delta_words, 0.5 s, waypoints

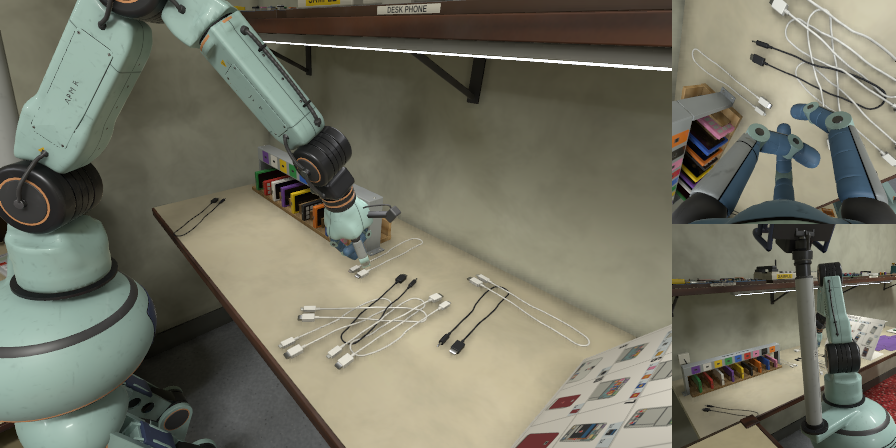R 57 415 662, 31 91 27, -69 41 -60, 27, tips 0 29 102, 15 9 146, -15 9 147. Base. Camera 536, 0 46 89, 100 -1 0

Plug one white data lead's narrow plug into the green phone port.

R right 0 close 1t500500500i500500500m500500500 B500533500
